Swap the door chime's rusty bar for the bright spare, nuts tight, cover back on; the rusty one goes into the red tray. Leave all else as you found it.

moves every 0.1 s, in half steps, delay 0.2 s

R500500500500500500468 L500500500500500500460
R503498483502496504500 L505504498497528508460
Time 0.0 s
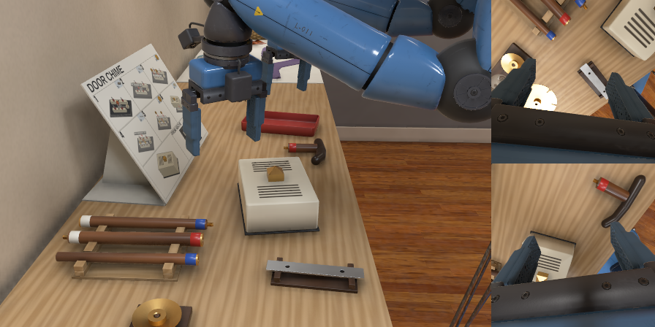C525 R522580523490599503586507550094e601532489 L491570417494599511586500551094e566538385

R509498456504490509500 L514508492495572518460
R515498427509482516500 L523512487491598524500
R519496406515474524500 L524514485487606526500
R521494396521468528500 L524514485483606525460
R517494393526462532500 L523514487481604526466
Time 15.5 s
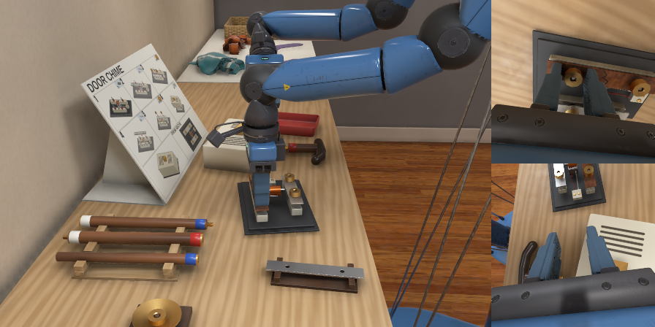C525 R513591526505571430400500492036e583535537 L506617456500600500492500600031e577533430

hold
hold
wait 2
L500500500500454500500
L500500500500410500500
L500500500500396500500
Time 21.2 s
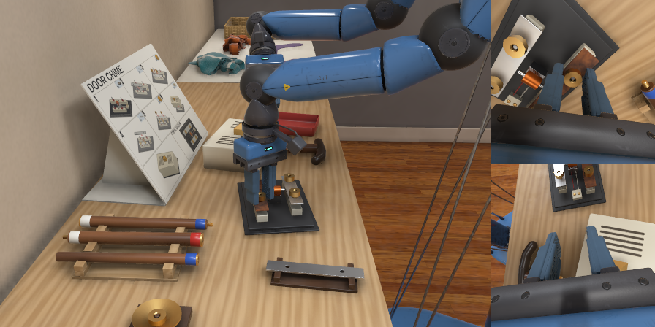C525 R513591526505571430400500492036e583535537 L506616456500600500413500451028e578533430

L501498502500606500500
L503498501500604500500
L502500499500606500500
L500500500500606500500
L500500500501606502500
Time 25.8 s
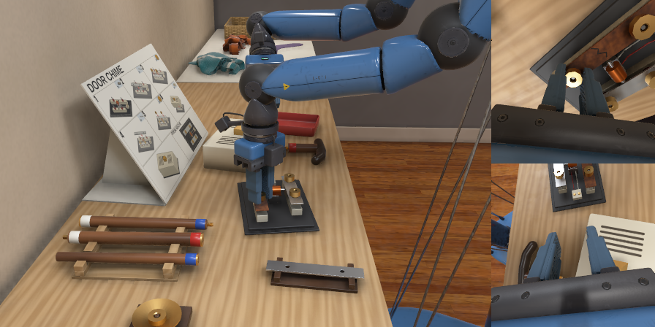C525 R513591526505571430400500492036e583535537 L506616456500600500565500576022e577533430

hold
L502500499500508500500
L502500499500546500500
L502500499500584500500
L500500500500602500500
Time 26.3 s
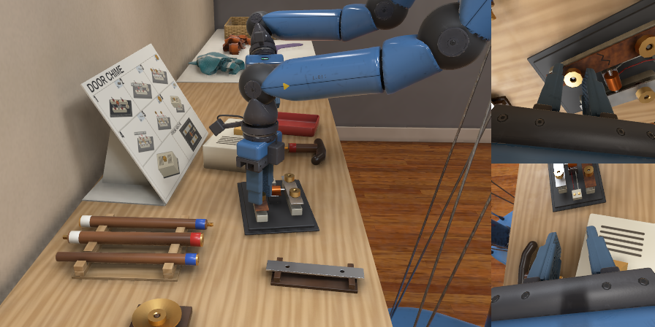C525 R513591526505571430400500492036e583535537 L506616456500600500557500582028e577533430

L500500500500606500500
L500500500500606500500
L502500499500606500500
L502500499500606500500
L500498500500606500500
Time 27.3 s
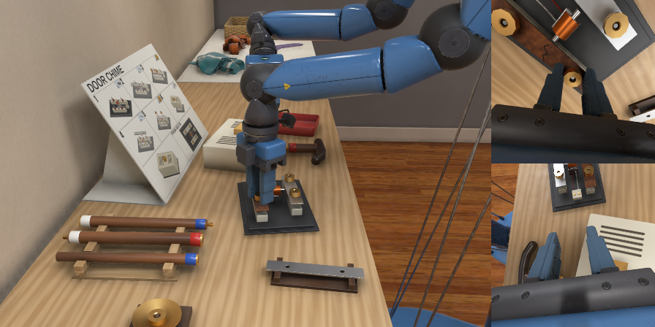C525 R513591526505571430400500492036e583535537 L506616456500600500553500415028e578533430

L500500500500606500500
L500498500500606500500
L500498500499606498500
L500500500500606500500
L500500500500604500500
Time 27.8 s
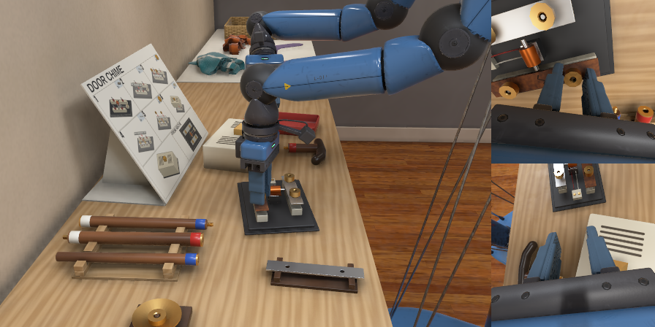C525 R513591526505571430400500492036e583535537 L506616456500600500456500410028e578533430

L502500499500606500500
L501498502500606500500
L502500499500606500500
L500500500500606500500
L500500500500606500500
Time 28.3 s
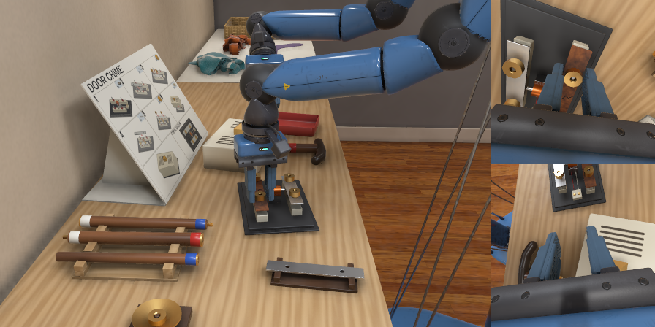C525 R513591526505571430400500492036e583535537 L506616456500600500401500489028e577533430

L500498500500606500500
L502500499500606500500
L500500500500606500500
L500500500500606500500
L500498500500598500500
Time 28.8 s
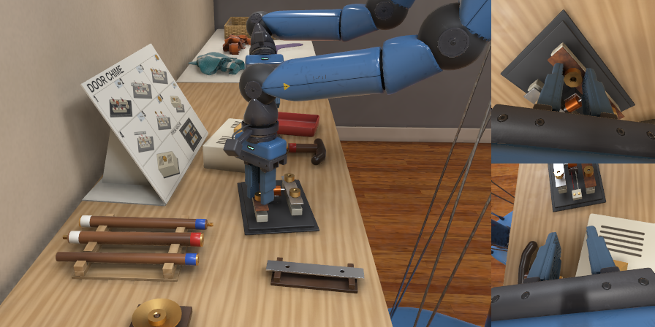C525 R513591526505571430400500492036e583535537 L506616456500600500438500578028e577533430

L502500499500560500500
L502500499500522500500
hold
L500498500500500500472
hold
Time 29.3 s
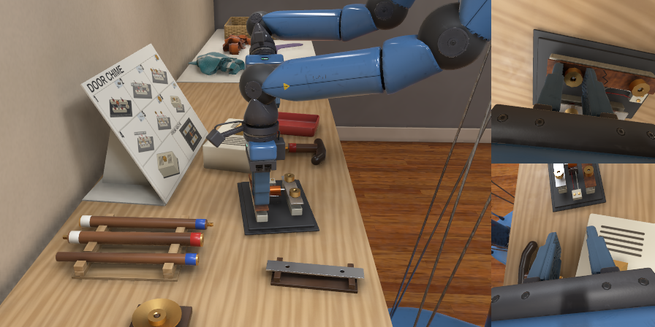C525 R513591526505571430400500492036e583535537 L506616456500600500491500600028e577533430

hold
hold
L500500500
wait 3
L500500500500454500500
L500500500500410500500
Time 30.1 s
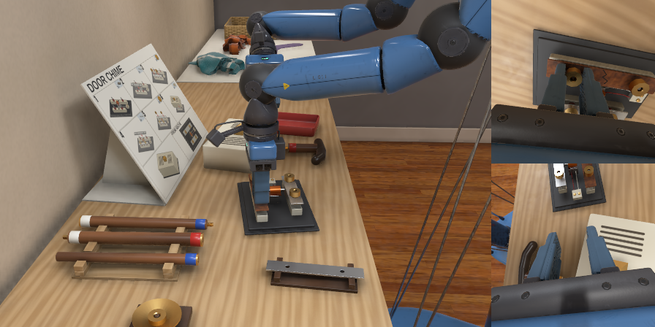C525 R513591526505571430400500492036e583535537 L506616456500600500491500600022e577533430

L500500500500396500500
L500500500500394500500
L500500500500394500500
L500500500500394500500
L500500500500394500500
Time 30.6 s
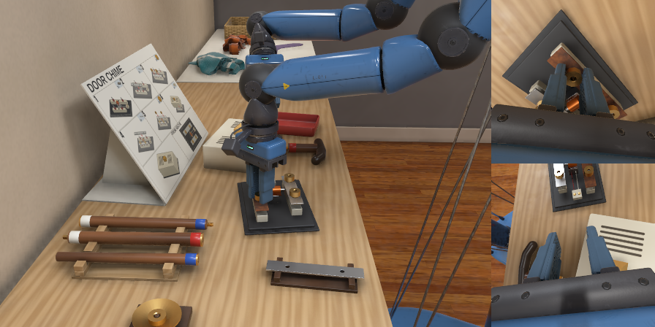C525 R513591526505571430400500492036e583535537 L506616456500600500426500568022e577533430

L500500500498394501500
L500500500498394501500
L500500500500394500500
L500500500500394500500
L502500499500394500500
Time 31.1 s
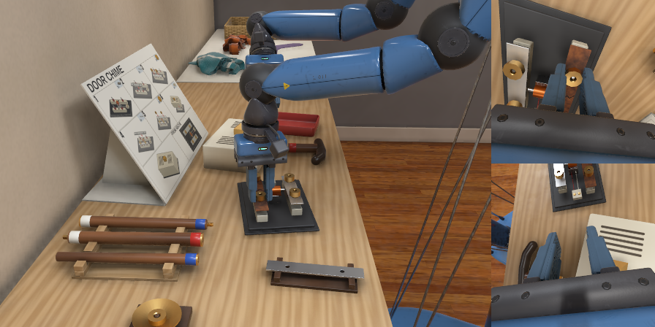C525 R513591526505571430400500492036e583535537 L506616456500600500404500473022e577533430

L502500499500394500500
L502500499500394500500
L502500499500394500500
L502500499500394500500
L502500499500394500500
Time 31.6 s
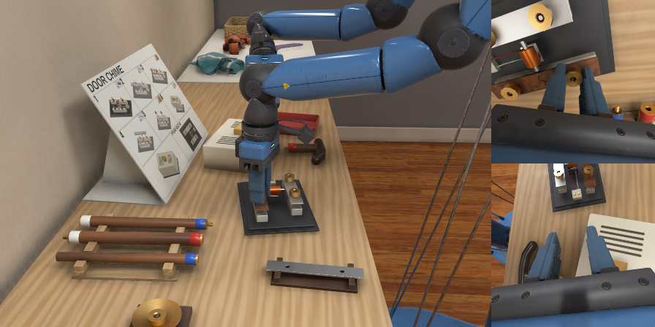C525 R513591526505571430400500492036e583535537 L506616456500600500471500404022e577533430

L502500499500394500500
L502500499500394500500
L501500502500396500500
L501500502500394500500
L501500502500394500500
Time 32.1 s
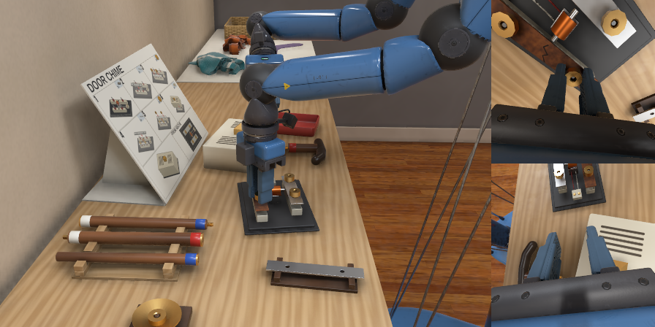C525 R513591526505571430400500492036e583535537 L506616456500600500566500425022e578533430

L500500500499394498500
L500500500500394500500
L500500500500394500500
L501500502500394500500
L501500502500394500500
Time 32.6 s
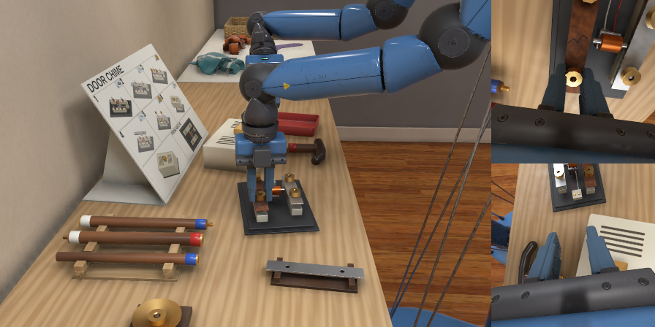C525 R513591526505571430400500492036e583535537 L506616456500600500599500516022e577533430

L500500500500402500510
L500500500500440500506
L500500500500478500500
hold
L500500500500508500500
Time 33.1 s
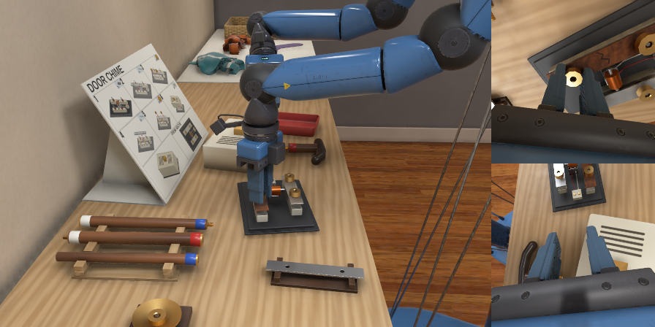C525 R513591526505571430400500492036e583535537 L506616456500600500552500585022e577533430

L500498500500548500500
L500498500500588500500
L500498500500606500500
L500500500500610500500
L500500500500610500500
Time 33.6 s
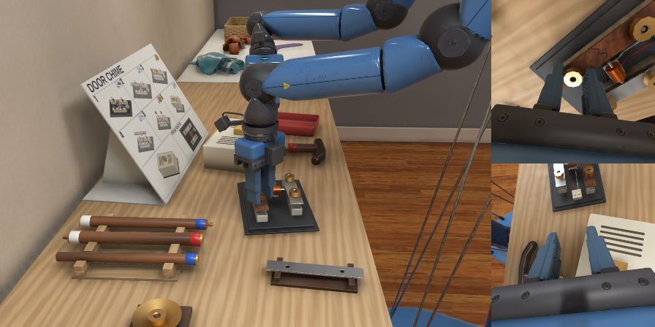C525 R513591526505571430400500492036e583535537 L506616456500600500577500564028e577533430

L500500500500610500500
L500500500500610500500
L502500499500610500500
L502500499500610500500
L500498500500610500500
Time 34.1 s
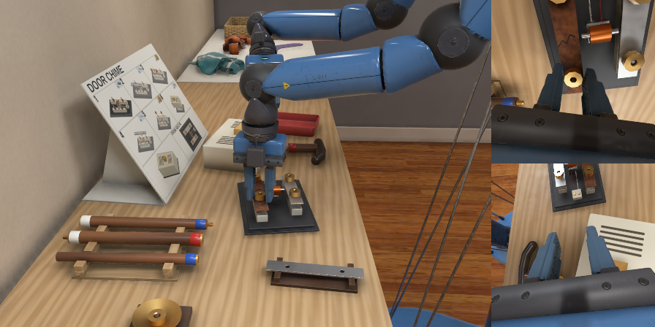C525 R513591526505571430400500492036e583535537 L506616456500600500594500465028e577533430

L500498500500610500500
L500500500500602500500
L500500500500562500500
L500498500500520500500
hold
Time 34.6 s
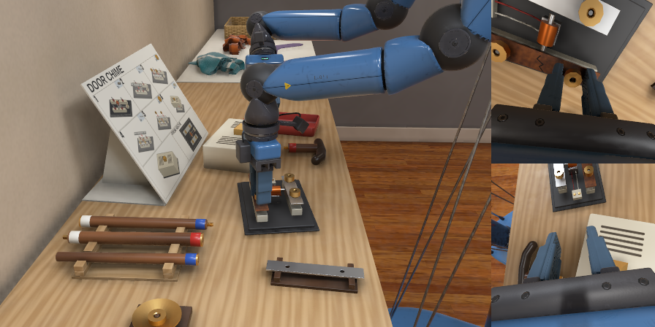C525 R513591526505571430400500492036e583535537 L506616456500600500527500404028e578533430

L500500500500500500472
hold
hold
hold
hold
hold
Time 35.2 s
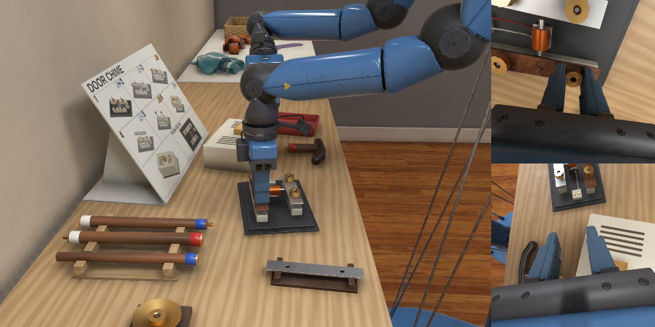C525 R513591526505571430400500492036e583535537 L506616456500600500510500400022e578533430

L500500500500494500500
L500498500500458500500
L500498500500418500500
L500498500500402500500
L500498500500400500500
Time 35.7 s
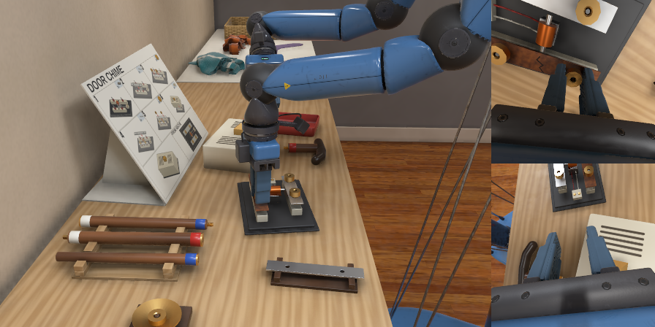C525 R513591526505571430400500492036e583535537 L506616456500600500531500405022e578533430

L500498500500400500500
L500498500500400500500
L500498500500400500500
L500500500500400500500
L500498500500398500500
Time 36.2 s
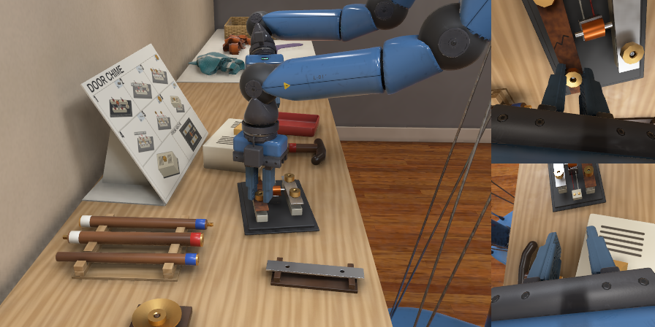C525 R513591526505571430400500492036e583535537 L506616456500600500592500462022e577533430

L500498500500398500500
L500498500500400500500
L500498500500406500500
L502496499500442500500
L502492499500480500500
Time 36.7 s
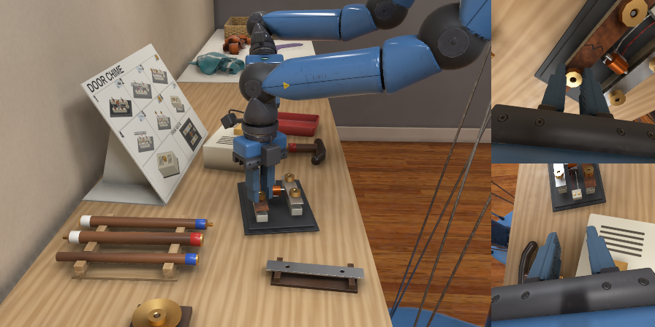C525 R513591526505571430400500492036e583535537 L506616456500600500579500561022e577533430

L502492499
hold
hold
hold
L501478497
L501458493500506500500
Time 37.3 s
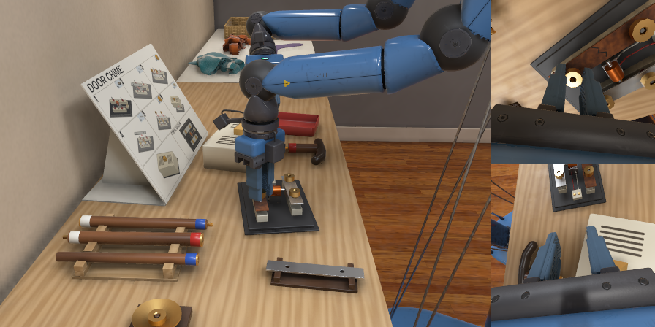C525 R513591526505571430400500492036e583535537 L506615456500600500567500574022e578533430

L506462475500538500500
L511478456500574500500
L511490447500594500500
L512498444500600500500
L511502442499606498500
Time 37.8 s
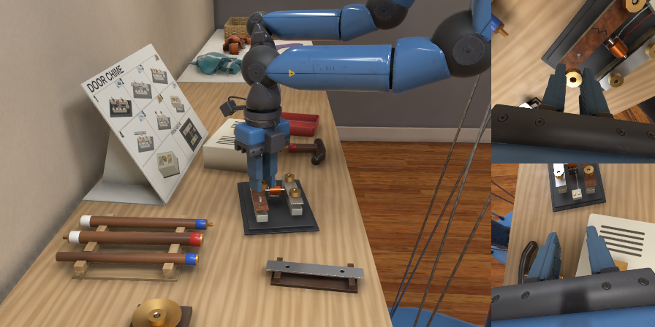C525 R513591526505571430400500492036e583535537 L507607451500600500586500551022e582536426

L510504445500608500500
L511512447500608500500
L511522451498608501500
L508536464498608501500
L505548478500604500500
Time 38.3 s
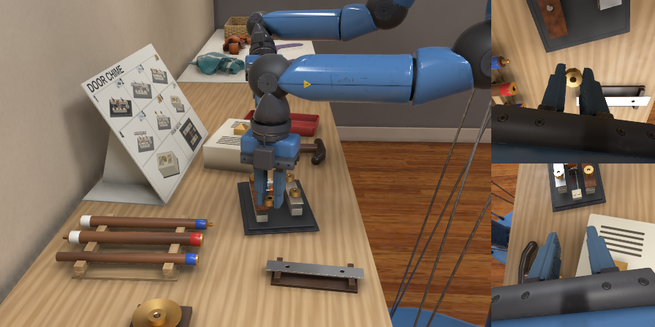C525 R513591526505571430400500492036e583535537 L510608436500600500590500456022e588538421

L502554490500598500500
L499554498500588500500
L500548500500554500500
L500538500500518500510
L502522499
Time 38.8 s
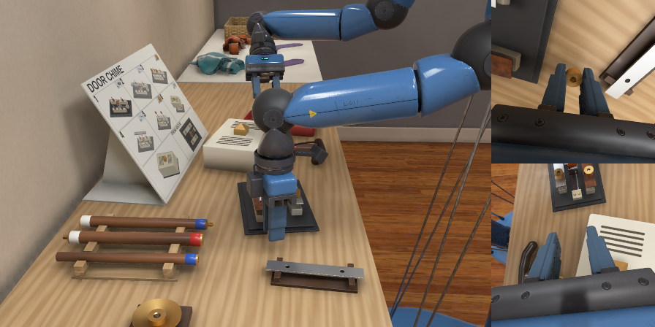C525 R513591526505571430400500492036e583535537 L511620430500600500524500403022e586538419

hold
hold
hold
hold
hold
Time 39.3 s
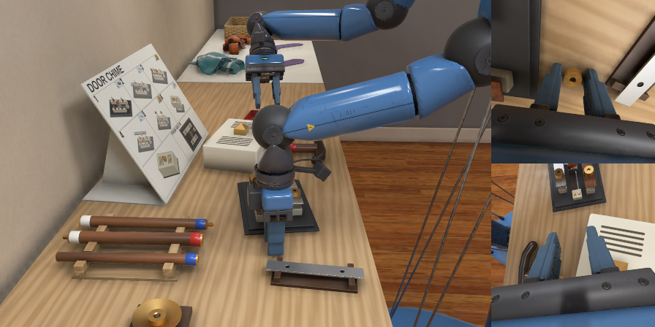C525 R513591526505571430400500492036e583535537 L511627430500600500509500400032e584537420

hold
L500474500
L500448500500508500500
L501436502500540500500
L500432504500576500500
L499438518500594500500
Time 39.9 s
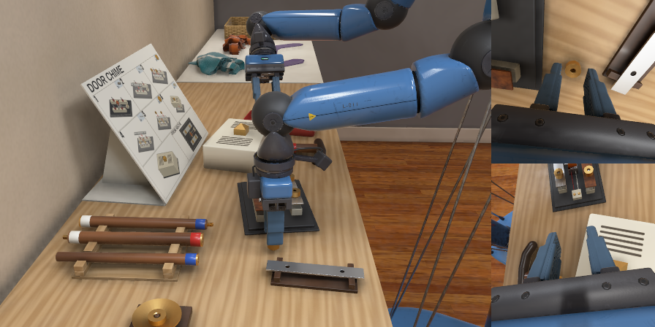C525 R513591526505571430400500492036e583535537 L511620430500600500502500400032e586538419

L496448535500602500500
L493468552500604500500
L490488564500606500500
L490498569499608498500
L490498570500608500500
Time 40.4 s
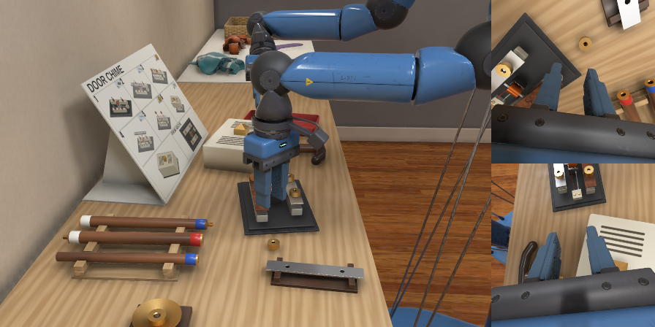C525 R513591526505571430400500492036e583535537 L510607439499600500422500437032e588538421

L490498570500608500500
L491498568500610500500
L491498568502608499500
L491498568502606499500
L490498569500604500500
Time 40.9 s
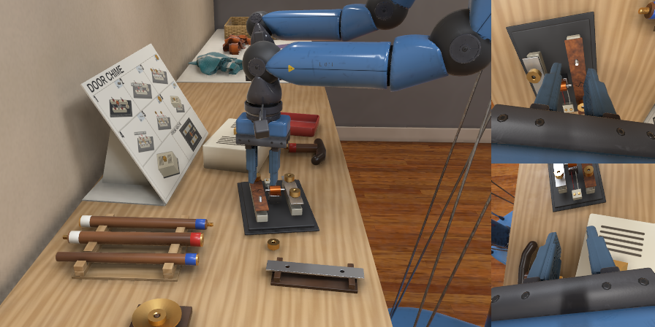C525 R513591526505571430400500492036e583535537 L507607458500600500407500536032e581535428

L490498569500602500500
L491498563502598499500
L494498553503588501500
L496498530501554502500
L500498509500518500500
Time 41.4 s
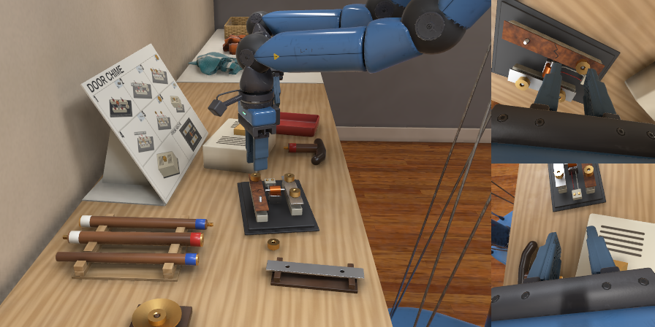C525 R513591526505571430400500492036e583535537 L505606476501600500476500597032e573529438

hold
hold
hold
L500500500
L500512500
